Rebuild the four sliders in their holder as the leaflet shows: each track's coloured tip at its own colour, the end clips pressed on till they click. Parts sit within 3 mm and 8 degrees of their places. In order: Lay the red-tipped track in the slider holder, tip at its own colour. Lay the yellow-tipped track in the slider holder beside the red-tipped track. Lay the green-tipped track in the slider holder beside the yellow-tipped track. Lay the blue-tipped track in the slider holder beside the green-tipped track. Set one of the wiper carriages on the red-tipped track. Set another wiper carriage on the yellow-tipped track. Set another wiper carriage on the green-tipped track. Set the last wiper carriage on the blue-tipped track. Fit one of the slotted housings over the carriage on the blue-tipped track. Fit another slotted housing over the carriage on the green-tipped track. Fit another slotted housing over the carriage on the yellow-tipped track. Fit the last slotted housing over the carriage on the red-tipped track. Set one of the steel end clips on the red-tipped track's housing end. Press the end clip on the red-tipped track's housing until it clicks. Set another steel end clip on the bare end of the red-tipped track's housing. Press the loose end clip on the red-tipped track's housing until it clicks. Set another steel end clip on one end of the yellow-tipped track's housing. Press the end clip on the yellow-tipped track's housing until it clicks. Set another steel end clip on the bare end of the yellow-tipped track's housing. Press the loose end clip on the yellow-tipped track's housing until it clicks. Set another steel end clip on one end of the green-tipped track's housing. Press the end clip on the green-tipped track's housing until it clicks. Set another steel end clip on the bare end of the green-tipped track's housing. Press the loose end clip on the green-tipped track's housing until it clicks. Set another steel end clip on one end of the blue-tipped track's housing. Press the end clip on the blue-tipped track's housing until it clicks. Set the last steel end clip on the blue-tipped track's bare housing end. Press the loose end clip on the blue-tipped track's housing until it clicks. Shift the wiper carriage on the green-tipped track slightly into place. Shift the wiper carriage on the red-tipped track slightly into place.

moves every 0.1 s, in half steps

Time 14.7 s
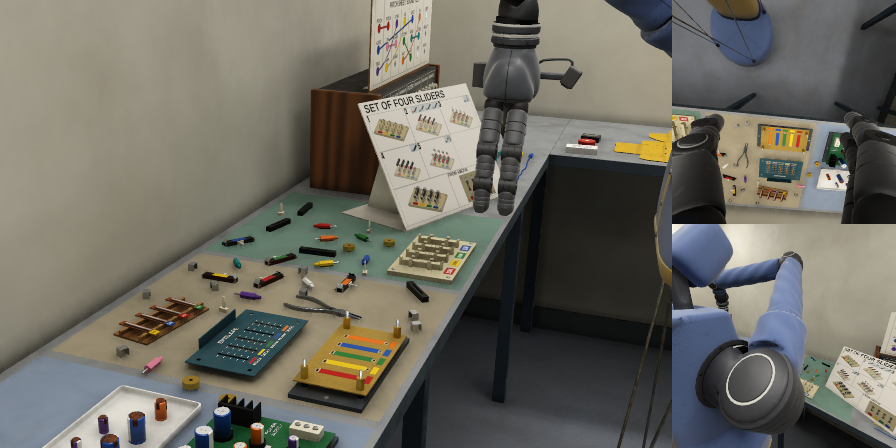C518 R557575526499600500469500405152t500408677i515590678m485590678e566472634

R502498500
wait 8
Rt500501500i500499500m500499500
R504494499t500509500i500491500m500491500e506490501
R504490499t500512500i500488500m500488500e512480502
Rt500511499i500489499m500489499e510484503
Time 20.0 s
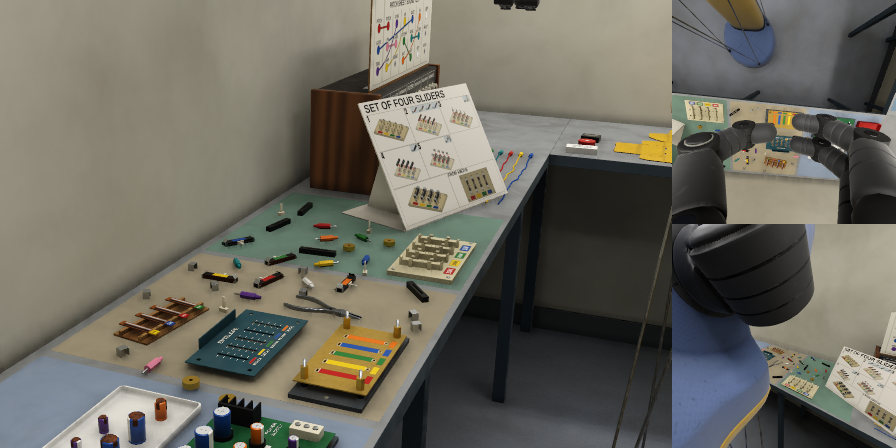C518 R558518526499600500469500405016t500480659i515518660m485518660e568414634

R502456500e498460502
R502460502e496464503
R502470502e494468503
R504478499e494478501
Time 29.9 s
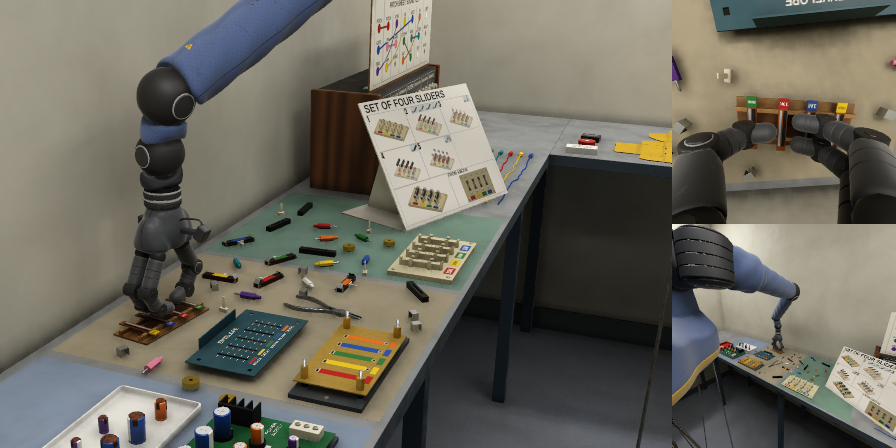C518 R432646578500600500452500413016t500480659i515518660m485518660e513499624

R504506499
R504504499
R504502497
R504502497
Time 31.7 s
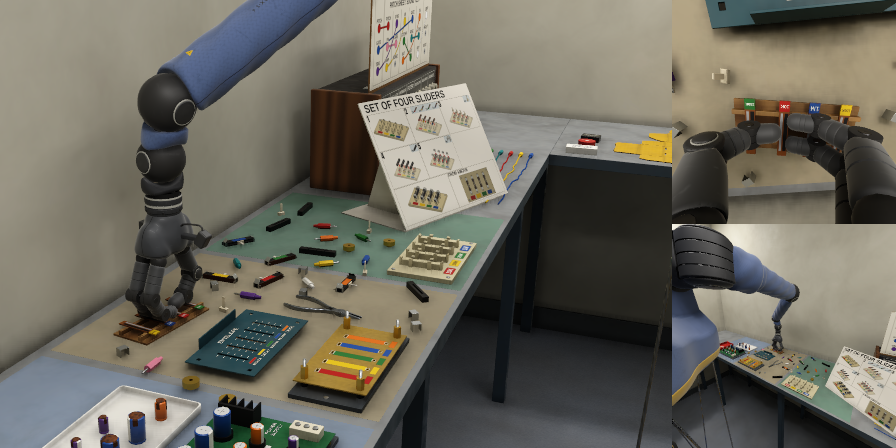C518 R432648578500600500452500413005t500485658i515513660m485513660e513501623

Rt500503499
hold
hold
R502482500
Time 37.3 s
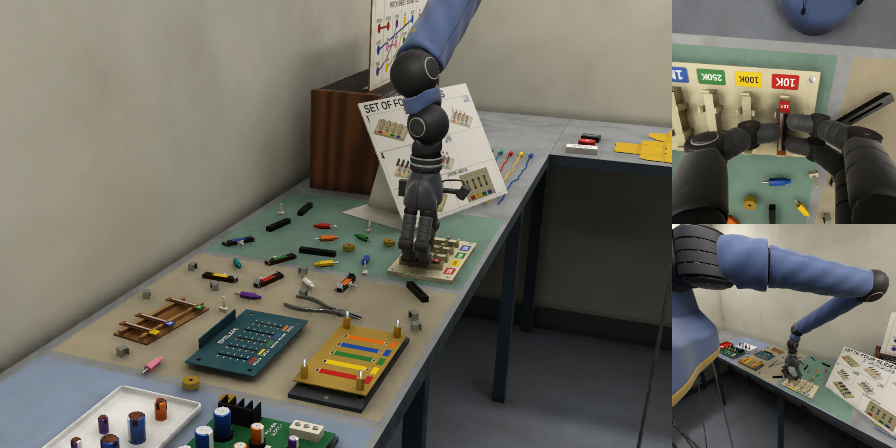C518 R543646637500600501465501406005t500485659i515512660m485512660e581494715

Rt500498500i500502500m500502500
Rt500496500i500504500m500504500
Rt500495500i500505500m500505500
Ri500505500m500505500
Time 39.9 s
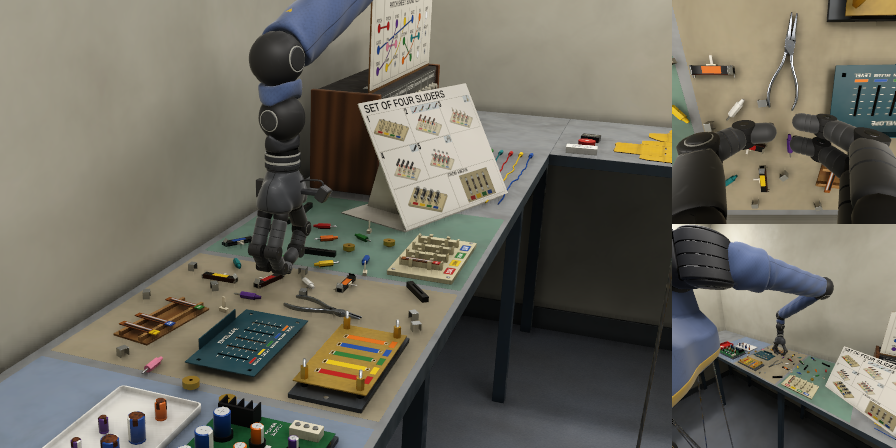C518 R476635596501600500457501410017t500479659i515519660m485518660e534495673

R397500432500504502500e444514407
R397498432500504502500e445516401
R397498432500504502500e451518398
R395500432500504502500e454516390
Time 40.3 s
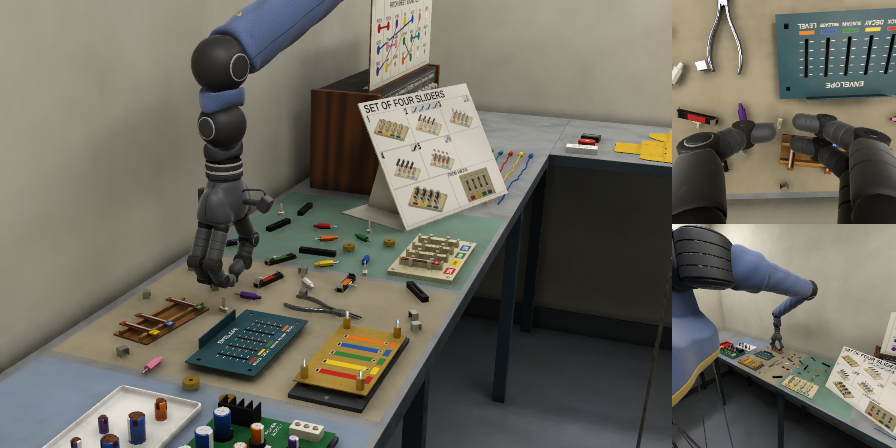C518 R454636581501600500455501411017t500479659i515519660m485518660e522497652

R395500432500504502500
R399500432
R406504437501502504500
R415508444501504504500
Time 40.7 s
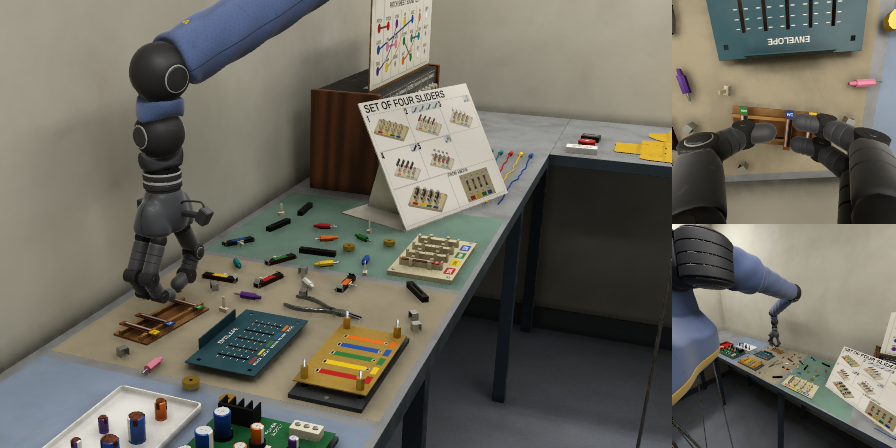C518 R432637568501600500453500412017t500479659i515519660m485518660e514501626

R431516455
R449524467
R471528482
R489526492
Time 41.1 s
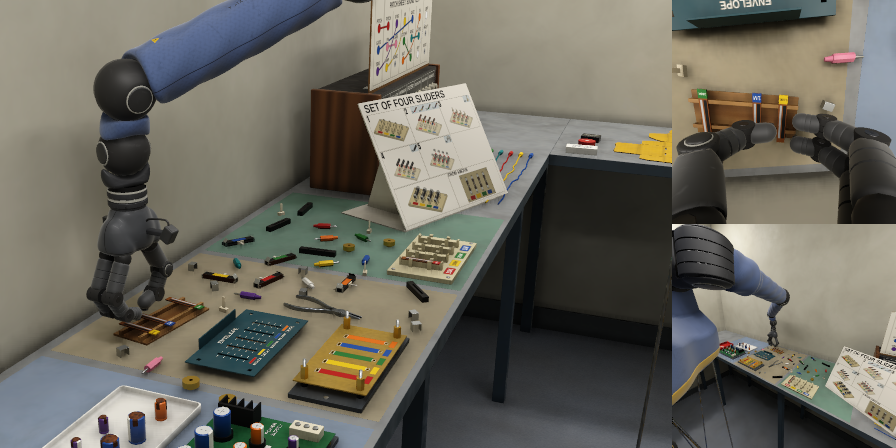C518 R422642562501600500452500412017t500479659i515519660m485518660e511508607

R500516498
hold
hold
hold
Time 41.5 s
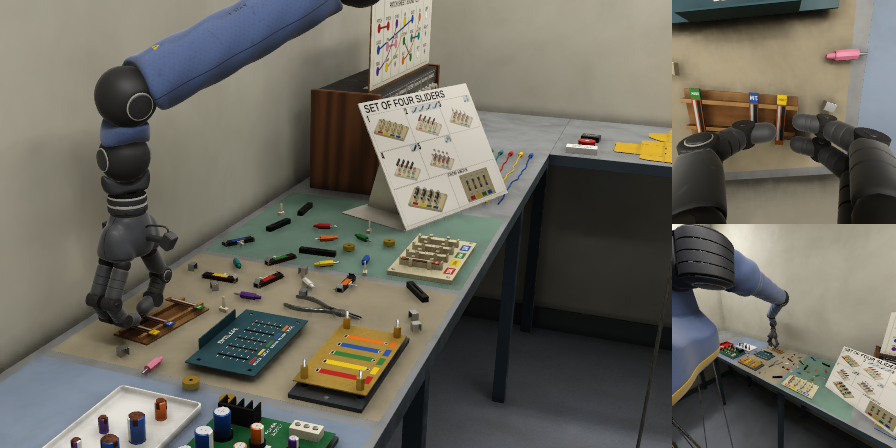C518 R422644561500600500452500412017t500479659i515519660m485518660e512510605

hold
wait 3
R504496501
R506496501e498502484
R506496501
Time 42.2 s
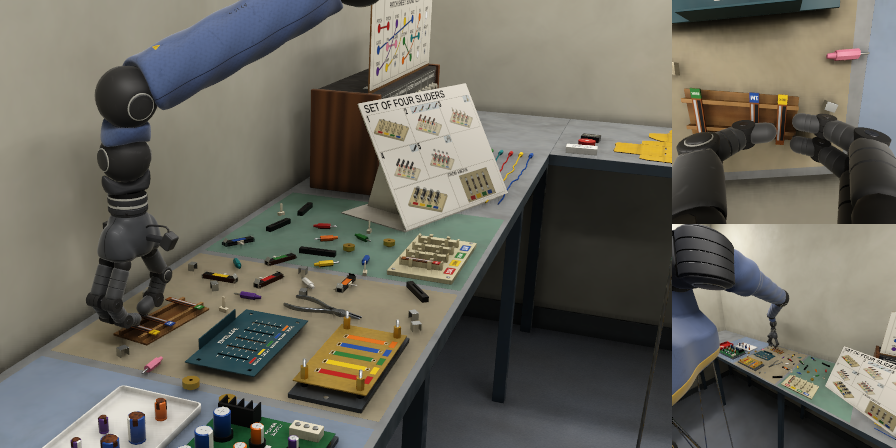C518 R422644562500600500452500412017t500479659i515519660m485518660e511509606

hold
hold
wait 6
R504498499
R506500501
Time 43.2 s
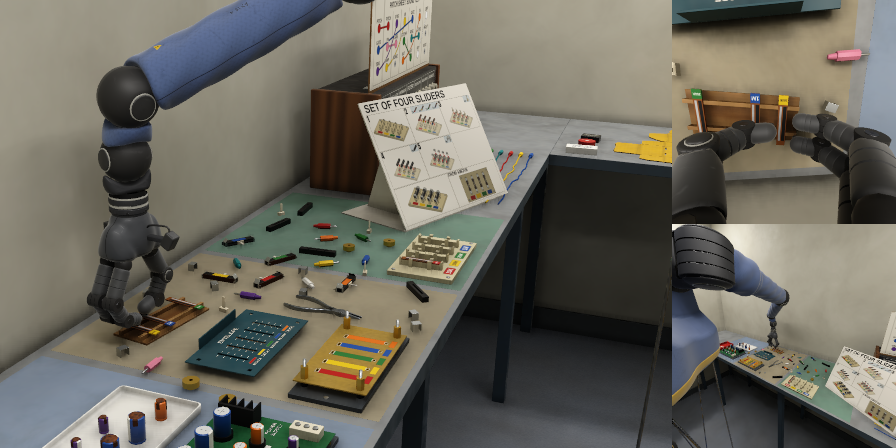C518 R422644562500600500452500412017t500479659i515519660m485518660e511509606

R506504501
R506506501
R506506499
R504504499
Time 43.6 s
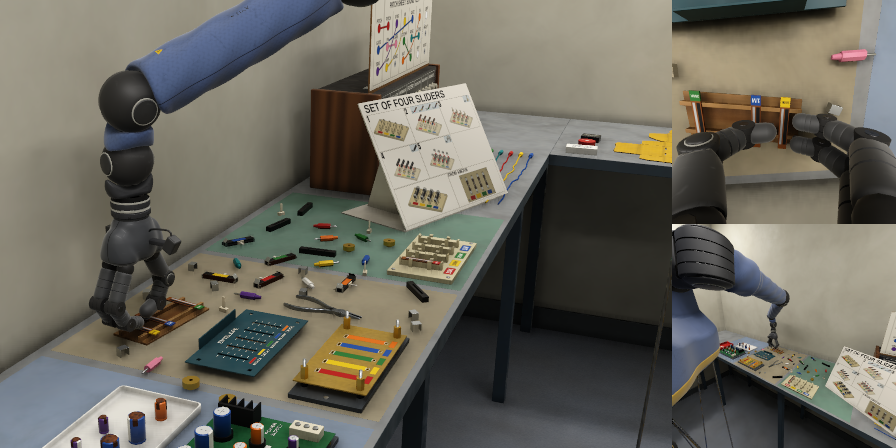C518 R423645562500600500452500412017t500479659i515519660m485518660e512510606

R504504499
R504506499
R504506497
R504504497
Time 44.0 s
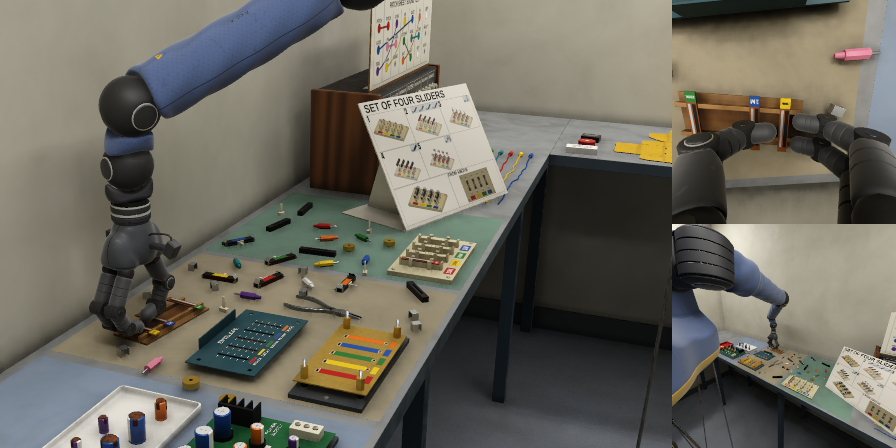C518 R423647562500600500452500412017t500479659i515519660m485518660e512511605

R504502499
R504502501
R504502499
R504502499
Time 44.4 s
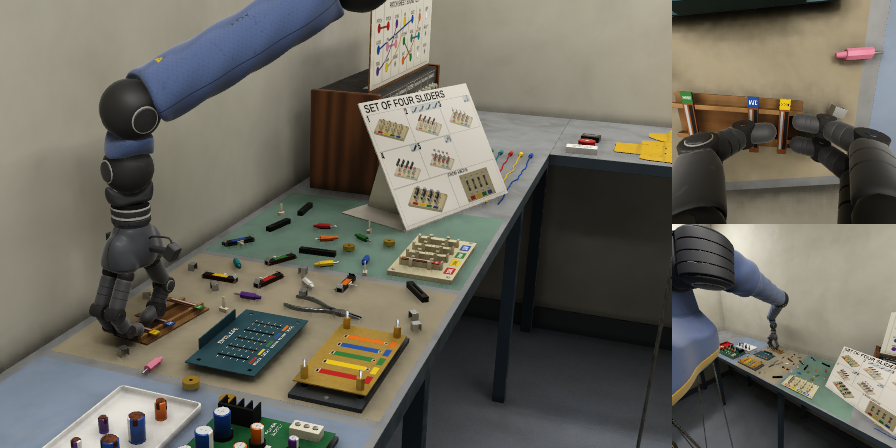C518 R423648562500600500452500412017t500479659i515519660m485518660e512512605

R504496499
hold
R504496499
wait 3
Rt500506500i500495500m500495500
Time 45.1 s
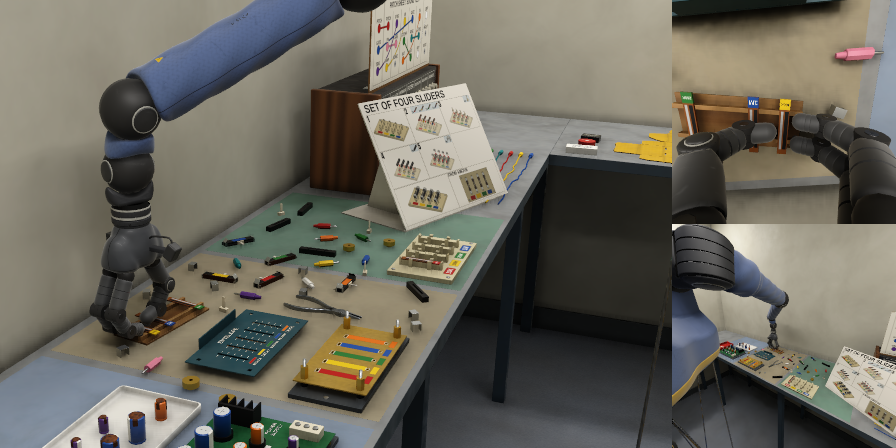C518 R423648562500600500452500412017t500479659i515519660m485518660e512512605

hold
Ri500495500m500495500
Rt500504500i500495500m500495500
Rt500504500i500495500m500495500
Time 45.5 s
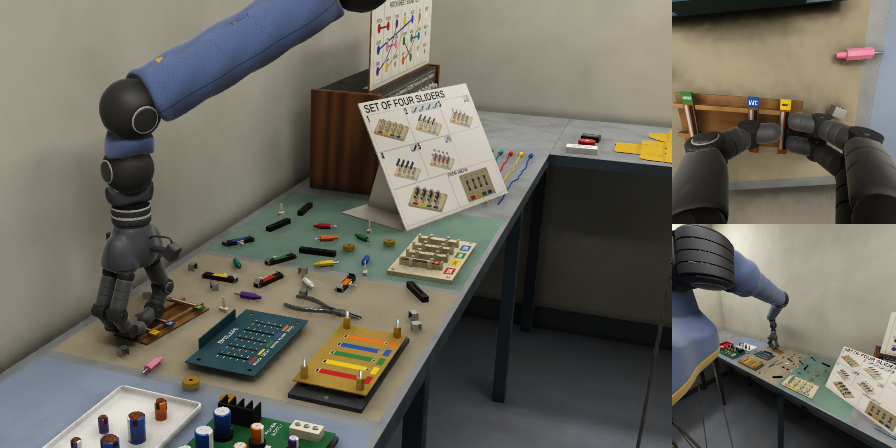C518 R423648562500600500452500412006t500485659i515513661m485513660e512512605

Rt500499499i500499499m500499499
Rt500501497i500498498m500498498
Rt500503497i500498498m500498498
hold
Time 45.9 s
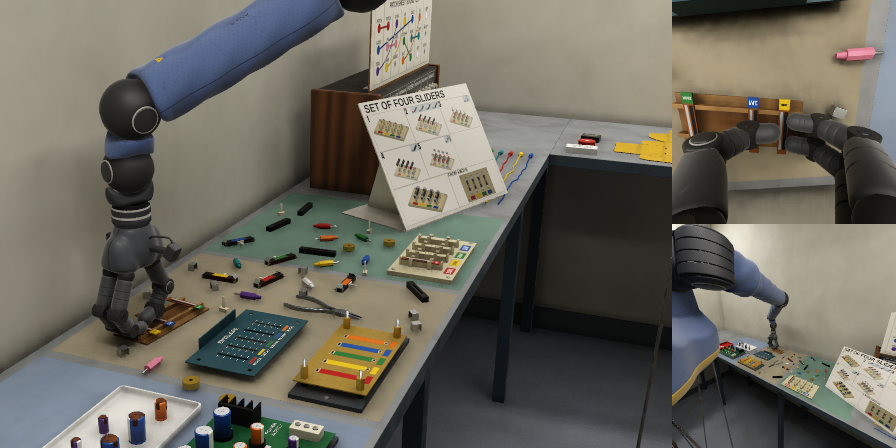C518 R423648562500600500452500412005t500484659i515512660m485512660e512512605

Ri500498499
hold
hold
R504480499t500505497i500496498m500496498
R508464501t500506497
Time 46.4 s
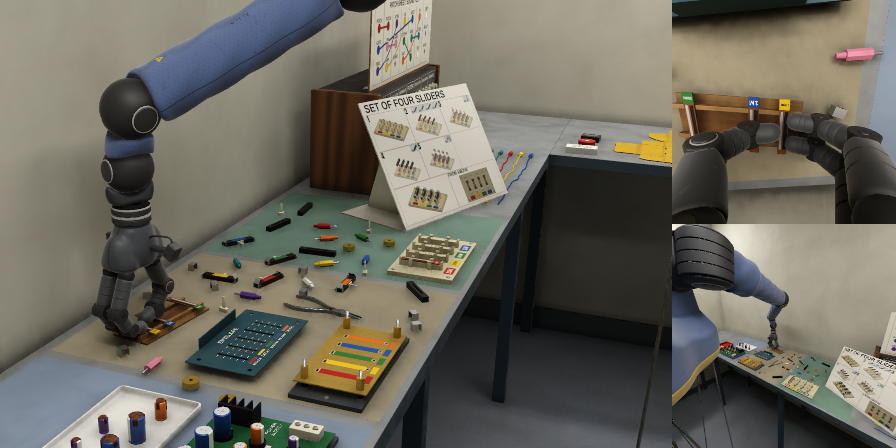C518 R423647562500600500452500412005t500485659i515512660m485512660e512511606

R526456514500498500500
R547460530
R570470548
R587482558500498498500e522480608
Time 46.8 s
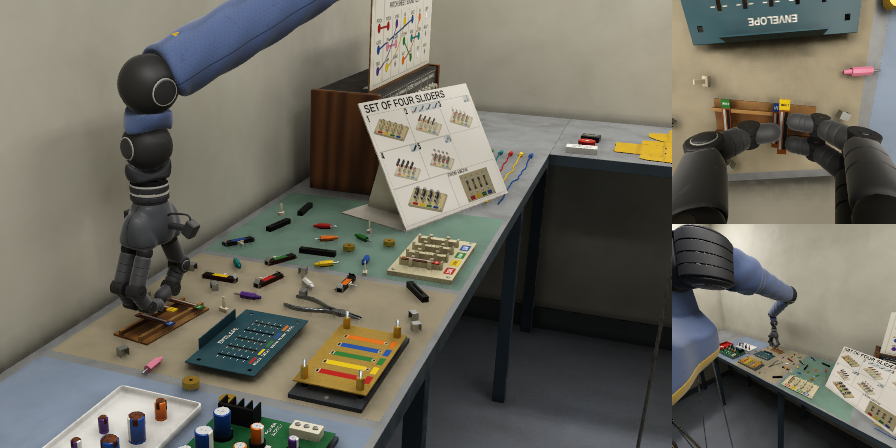C518 R431640568499600500453500412005t500485659i515512660m485512660e513504623

R596490565500496498500e528478609
R598492565
R603496566500496498500
R603496568
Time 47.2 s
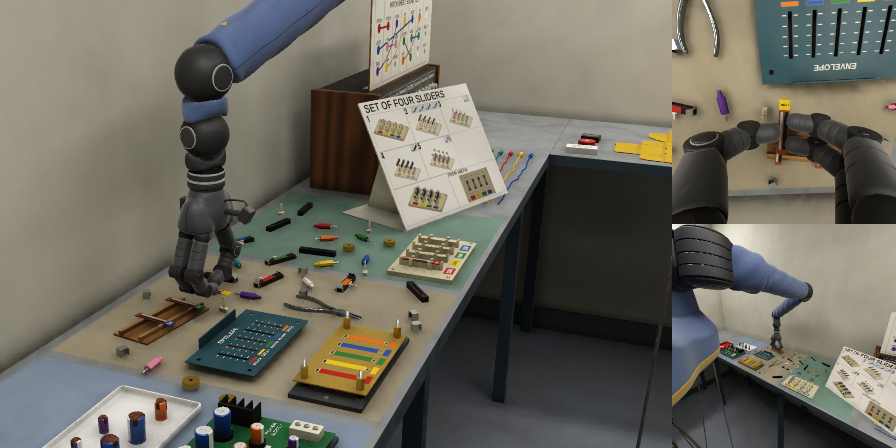C518 R452639582499600500455500411005t500485659i515512660m485512660e521499648

R601496570500496498500e546492596
R601496568e547488590
R601496566500496498500e551488588
R601496566500496498500
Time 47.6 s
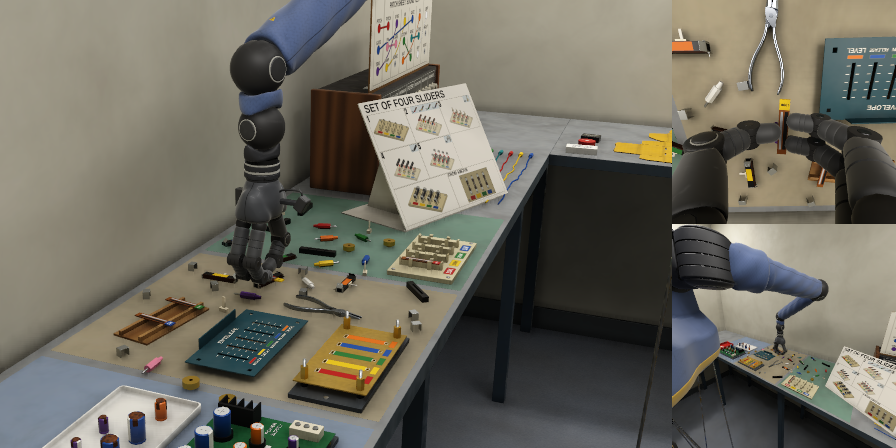C518 R472639596499600500457500410005t500485659i515512660m485512660e532497669

R601496568500496498500
R603496568500496498500
R601496568502496500500e566494577
R601496568502496500500e567490573
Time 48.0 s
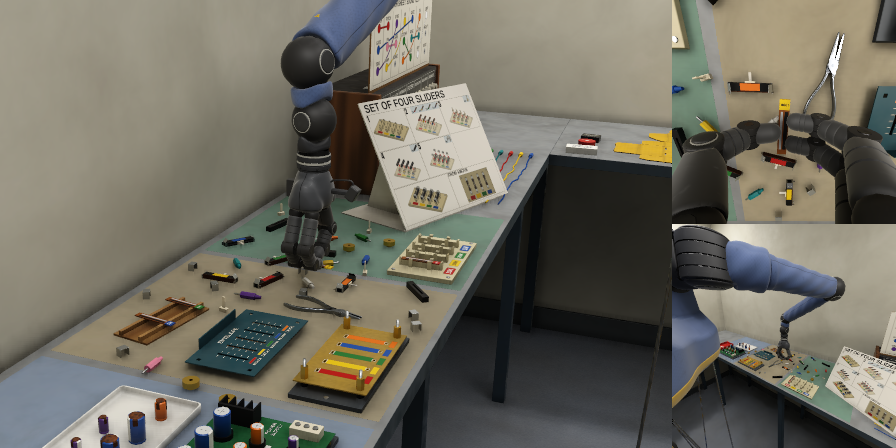C518 R494638611499600500460500408005t500485659i515512660m485512660e546495687

R599496567500496498500e571492571
R601496566500496498500e579496573
R601494566e585496572
R601496566500496498500e589498568
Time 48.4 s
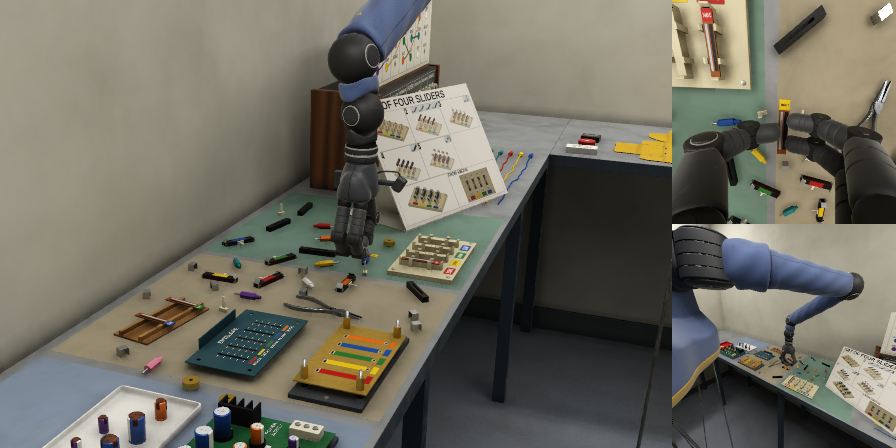C518 R514638626499600500462500407005t500485659i515512660m485512660e563493703

R601496566500496498500e592494565
R598496565e596492563
R590498560500498500500
R583502555
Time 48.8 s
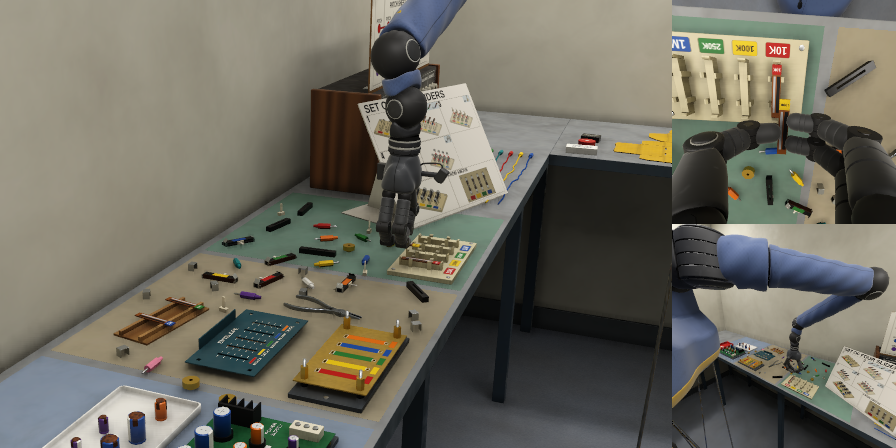C518 R534638640499600500465500406005t500485659i515512660m485512660e583492716

R569506545
R551508533502498500500
R535514521
R520516511500500498500
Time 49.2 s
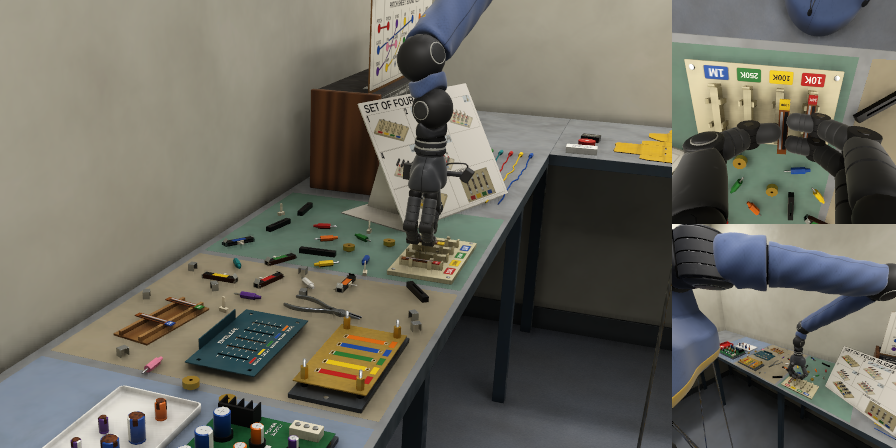C518 R546641648499600501466500406005t500485659i515512660m485512660e594492722

R509508505
hold
hold
hold
hold
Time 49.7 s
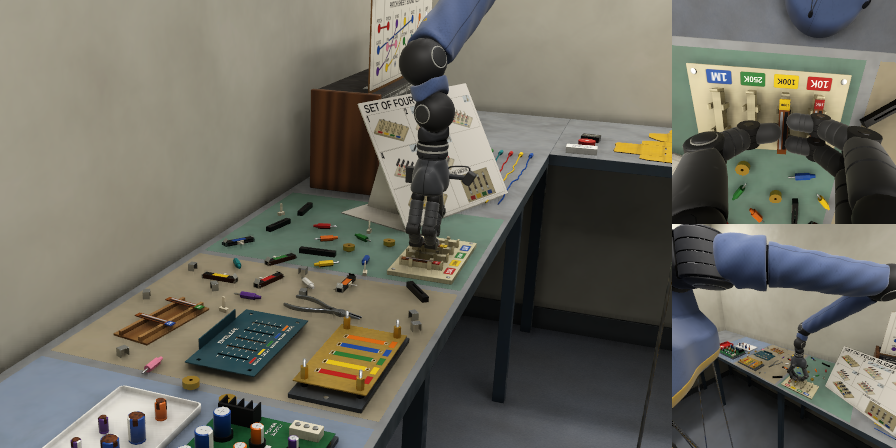C518 R547642649500600500465500406005t500485659i515512660m485512660e595492722

R502498498
hold
hold
hold
hold
hold
R502498498
hold
hold
R502496498
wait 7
R502504498
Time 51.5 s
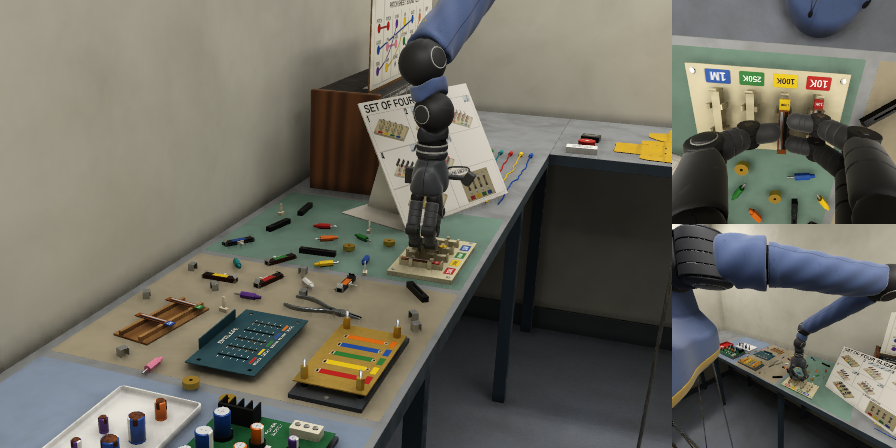C518 R547642648500600500465500406005t500485659i515512660m485512660e595492722

R502512500
R502514500
R502510500500502502500
hold
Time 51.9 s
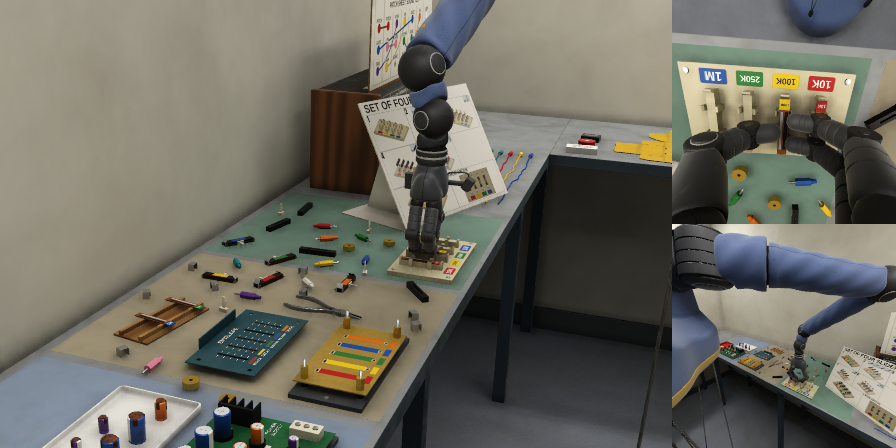C518 R546645648500600500465500406005t500485659i515512660m485512660e593493721

hold
R502498498500500500500
R502498498
hold
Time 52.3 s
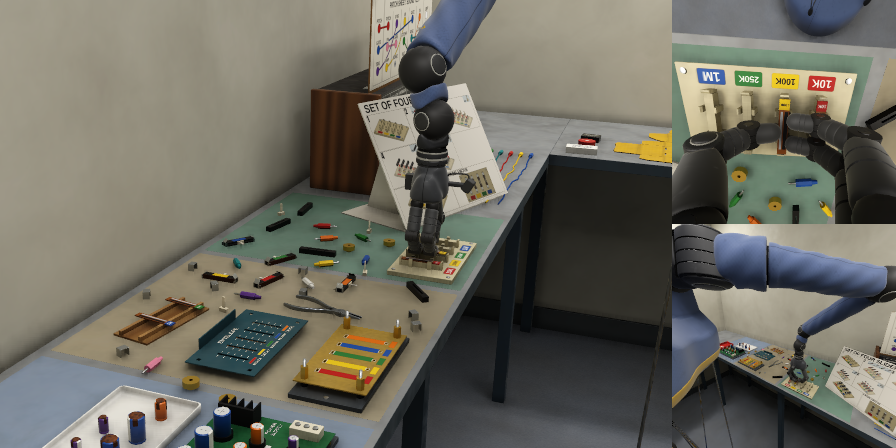C518 R546646648500600500465500406005t500485659i515512660m485512660e593494721

hold
Rt500505497
Rt500502499i500499499m500499499
Rt500499500i500501500m500501500
Rt500498500i500502500m500502500
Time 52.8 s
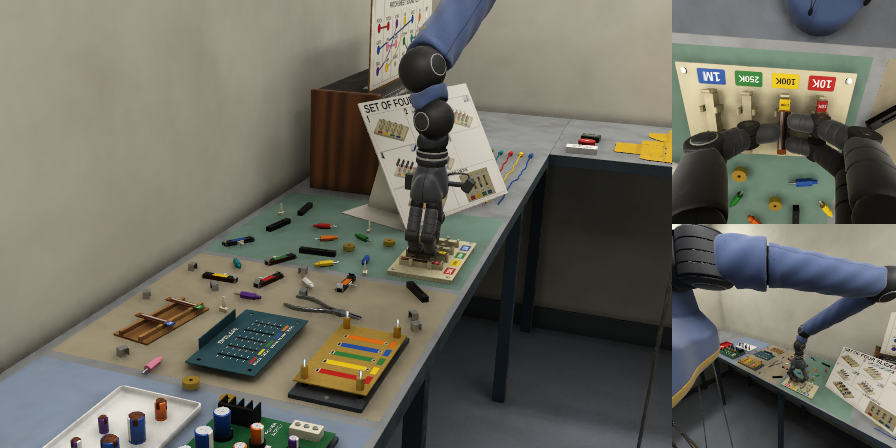C518 R546646648500600500465500406006t500484659i515513660m485513660e593494721

Rt500496500i500504500m500504500
Rt500495500i500506500m500505500
hold
hold
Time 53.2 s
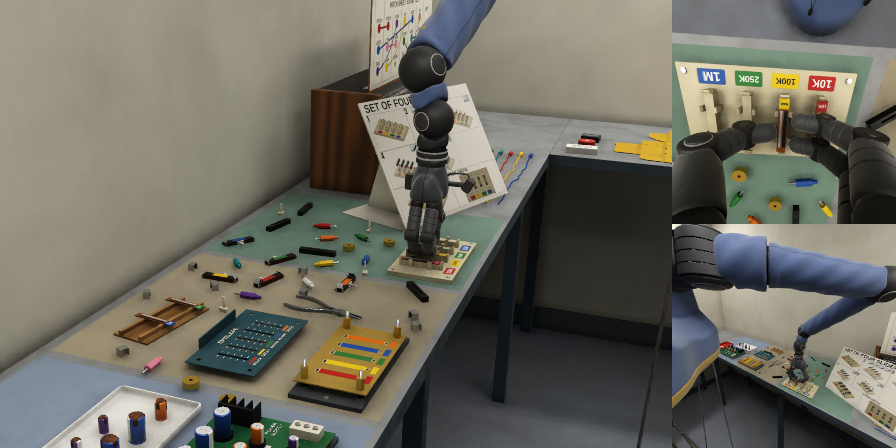C518 R546646648500600500465500406016t500479659i515519660m485518660e593494721

Ri500501500
Rt500501500m500501500
R502494498t500501500
R502480500
R500464498
R486452488
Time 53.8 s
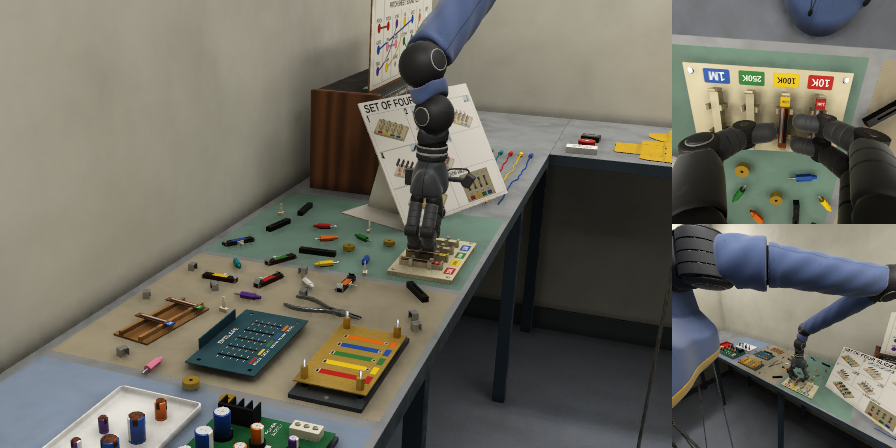C518 R546642649500600500465500406016t500480659i515519660m485519660e595493722

R466448477e478486491
R436462461500502500500
R411480446
R398494440502504498500
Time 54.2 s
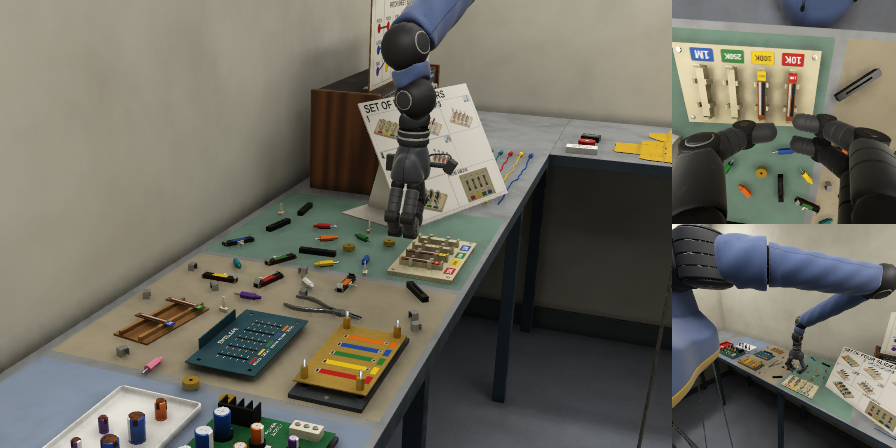C518 R534635641499600500464500407016t500480659i515519660m485519660e585491718

R394498439e394502439
R396498438500504500500e402504435
R398498438500504502500e410502436
R398498438500504502500
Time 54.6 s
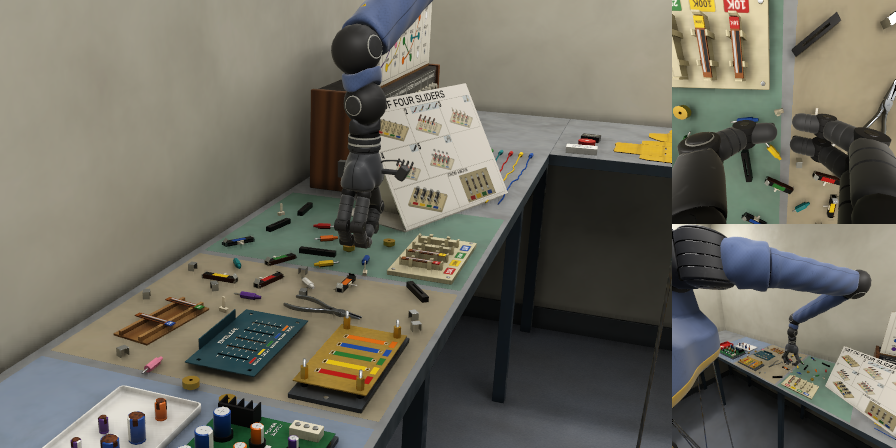C518 R511635629501600500461500408016t500480659i515519660m485519660e563492704

R394496439500504502500
R394500439500506502500
R394500437500506502500e422508420
R394498437500504502500e425506418
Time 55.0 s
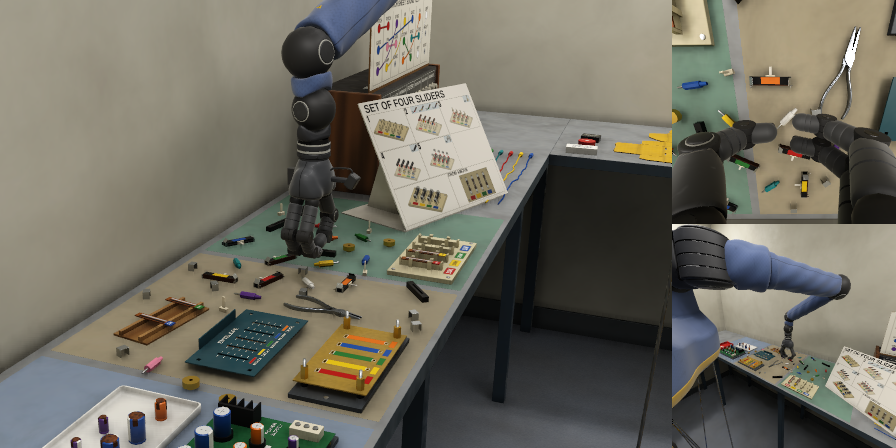C518 R488635616500600500457500409016t500480659i515519660m485519660e546493688

R396498436500504502500e431508417
R396500438500504502500e432514411
R396498440500504502500e436514408
R396498438500504502500e440518404
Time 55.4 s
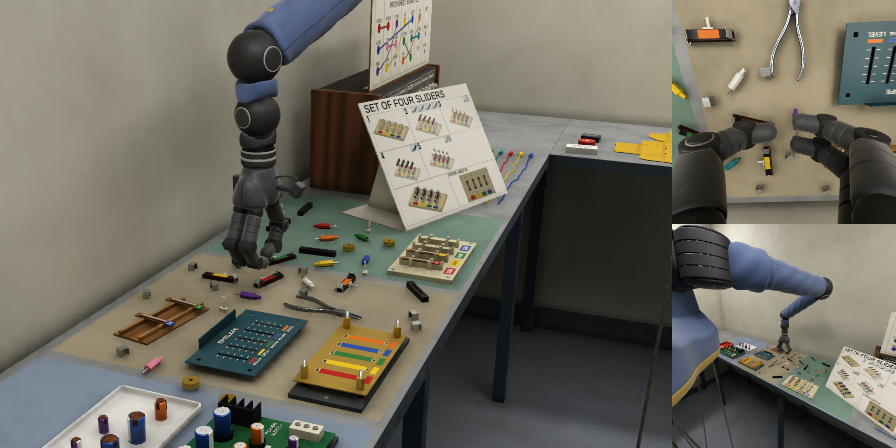C518 R465636603501600500455500411016t500480659i515519660m485519660e532495669

R398498438500504502500e443520399
R403502441500504502500e451522400
R414508450e455524401
R434518461
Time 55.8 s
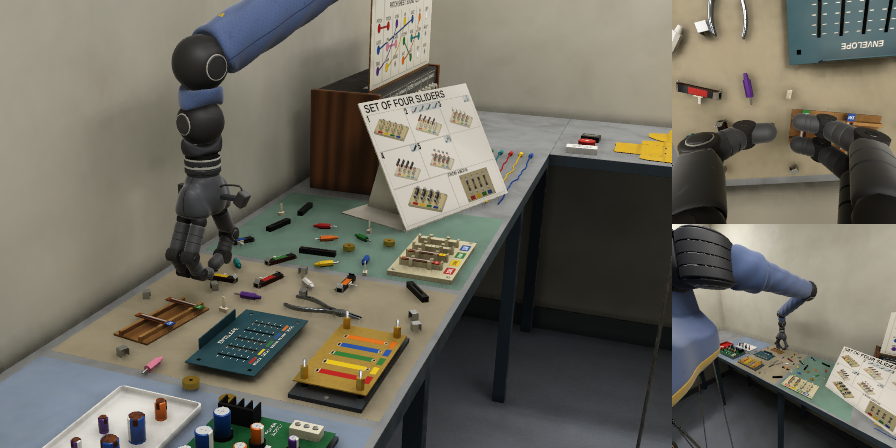C518 R444637591501600500453500412016t500480659i515519660m485519660e521498648

R451524471501502504500
R471526482
R489524492
R500514498
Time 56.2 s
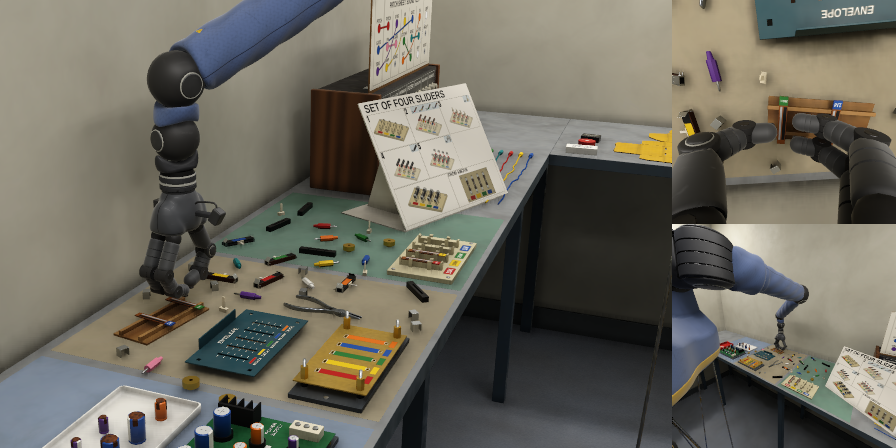C518 R437643586500600500452500412016t500480659i515519660m485519660e518503639

hold
hold
hold
hold
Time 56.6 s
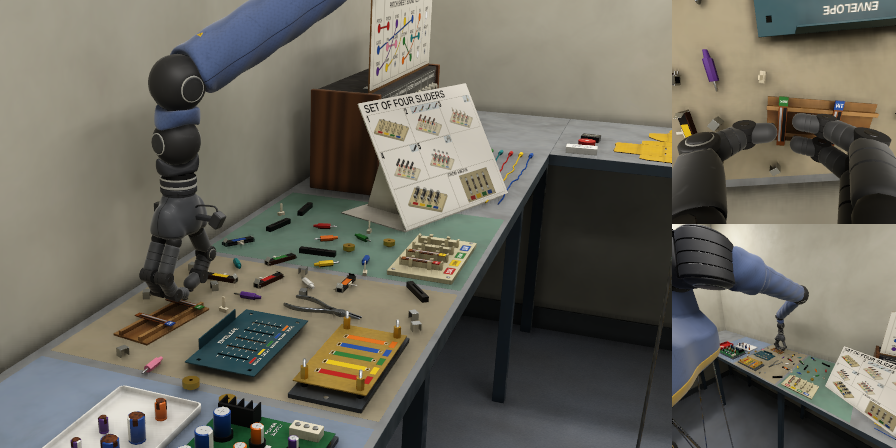C518 R437643586500600500452500412016t500480659i515519660m485519660e518504639

hold
hold
hold
hold
hold
R504496499
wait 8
R502498500
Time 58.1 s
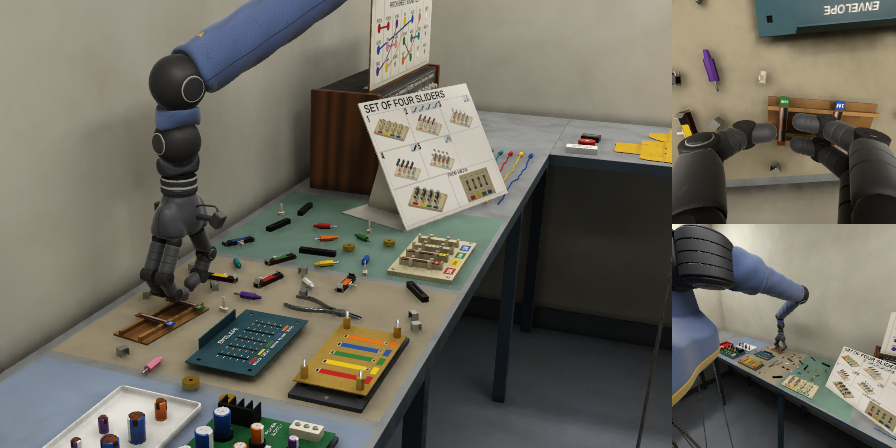C518 R437643587500600500452500412016t500480659i515519660m485519660e518504639

R502502500
R504506499
R504508499
R504506499
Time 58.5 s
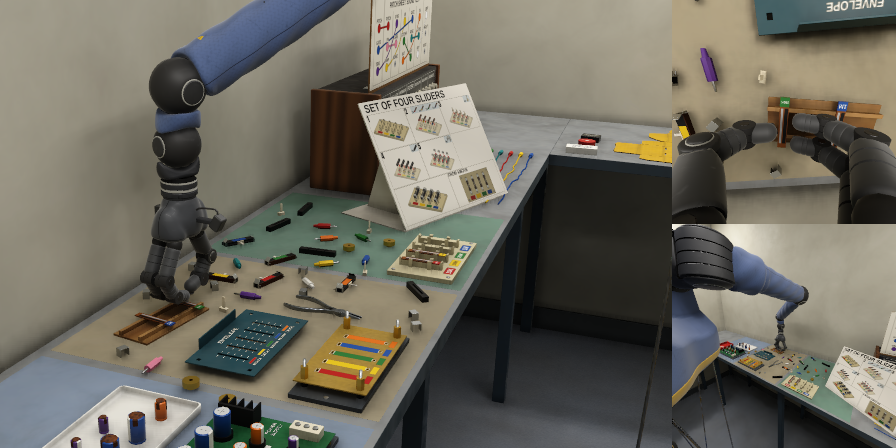C518 R437645587500600500452500412016t500480659i515519660m485519660e518505639

R504506499
R504506499
R504508497
R502506498
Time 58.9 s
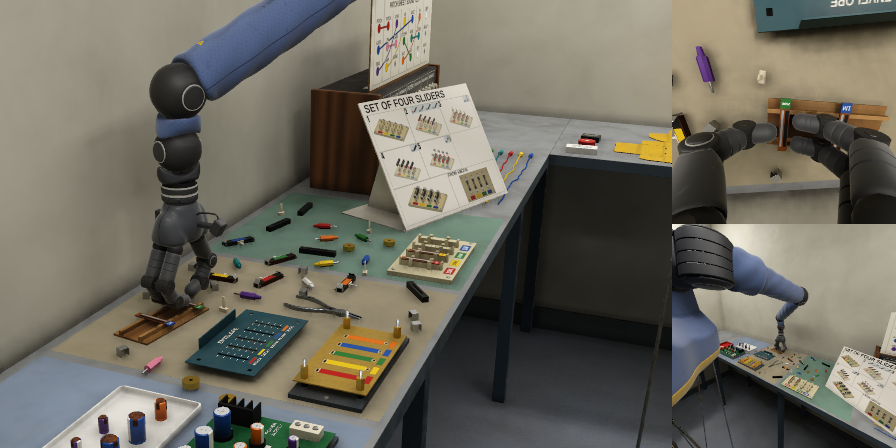C518 R437647587500600500452500412016t500480659i515519660m485519660e518506638

R502504498
R502502500
R504502499
R504500499
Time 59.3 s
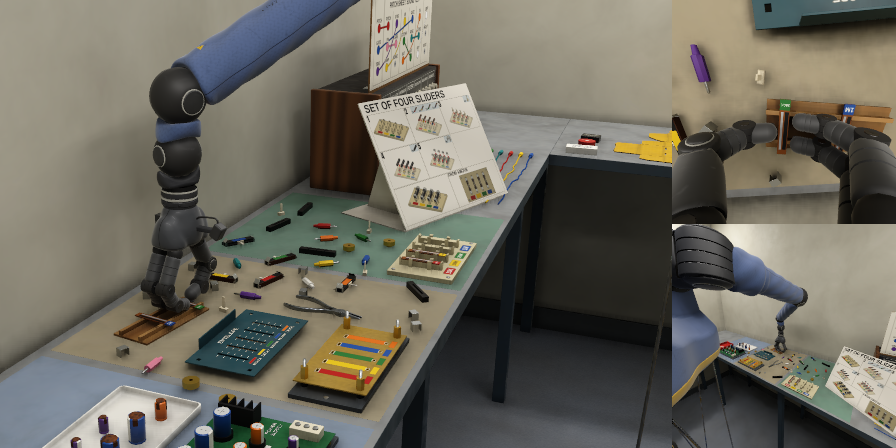C518 R437648587500600500452500412016t500480659i515519660m485518660e518507637

R502502500
R502496500
hold
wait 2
R504496497
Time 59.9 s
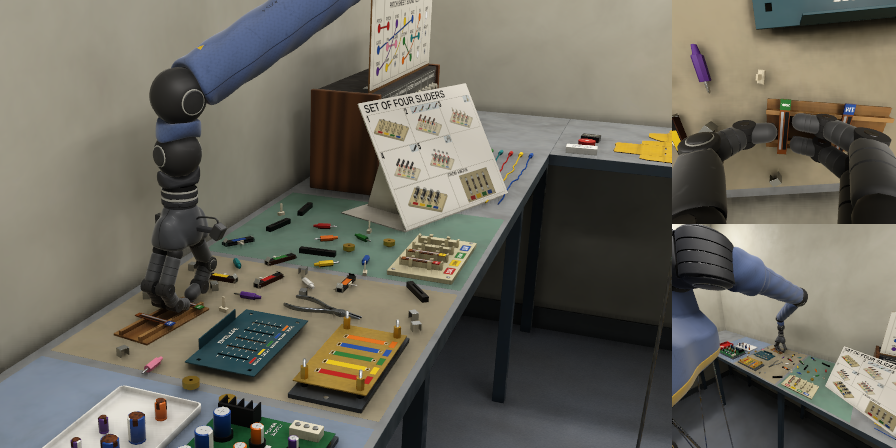C518 R437648587500600500452500412016t500480659i515519660m485518660e518507638

hold
Rt500505499i500495500m500496500
Rt500505500
Ri500495500m500495500
Rt500503500i500495500m500495500
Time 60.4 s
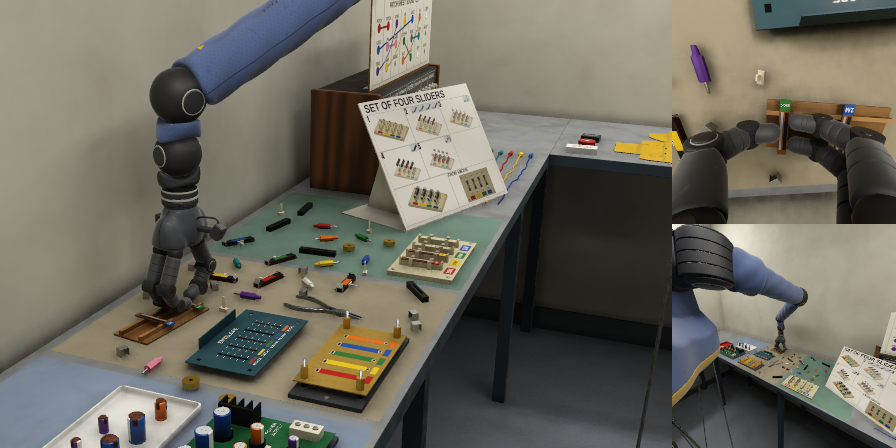C518 R437648587500600500452500412007t500485659i515514660m485515660e518507638

Rt500503500i500495500m500495500
Rt500499500i500499500m500499500
Rt500501498i500499499
Rt500503497i500498498m500499498
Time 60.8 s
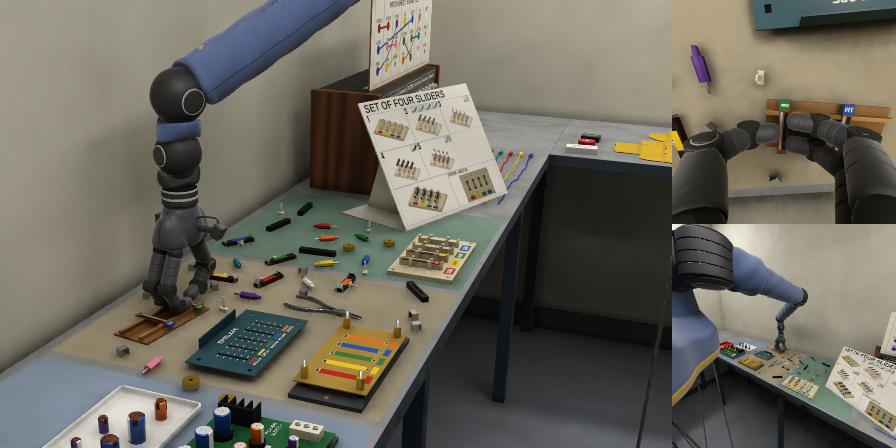C518 R437648587500600500452500412006t500484659i515512660m485512660e518507638

Rm500499499
Ri500497499m500498499
hold
hold
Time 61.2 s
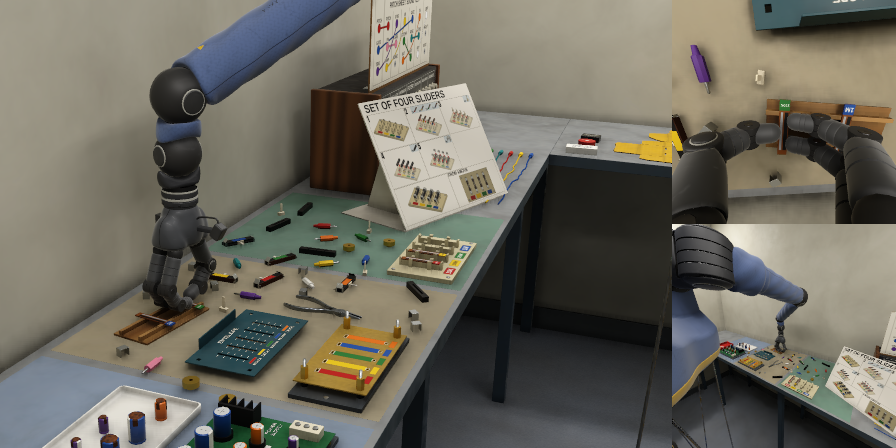C518 R437648587500600500452500412006t500485658i515513660m485513660e518507638

R502480500t500504498m500497499
R507462503t500506497i500495497m500496498
R528454514500498500500
R555460530m500495498
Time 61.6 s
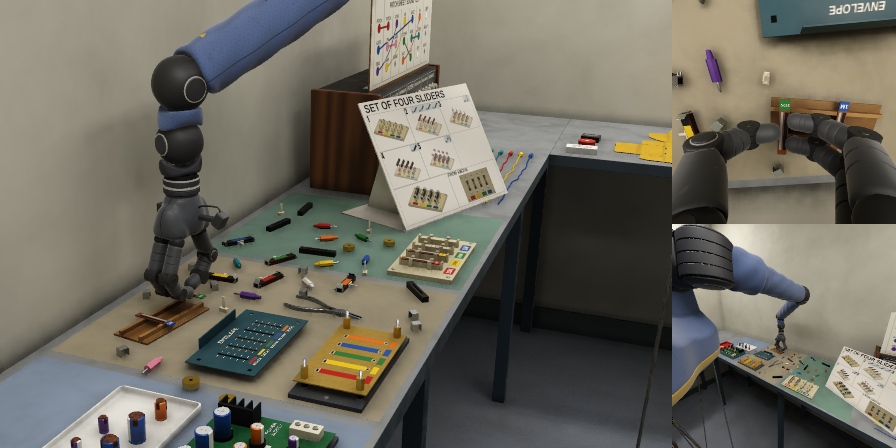C518 R439643588499600500452500412005t500485659i515513660m485513660e519504642

R580470549500498498500
R595480559500496498500e544480595
R607492565e551484598
R610494565500496498500t500503499i500497499m500498499e557488597
